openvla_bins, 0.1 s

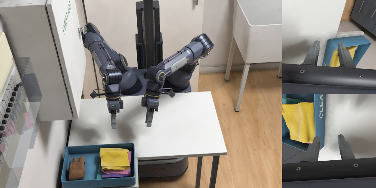R -125 141 1628, 1 97 25, -16 -24 96, 36. L 34 129 1614, -14 96 26, 11 27 -96, 36. Base. Camera 2169, -5 -75 -66

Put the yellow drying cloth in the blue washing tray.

128 127 129 129 127 128 84 129 127 129 128 128 128 84 128 128 128
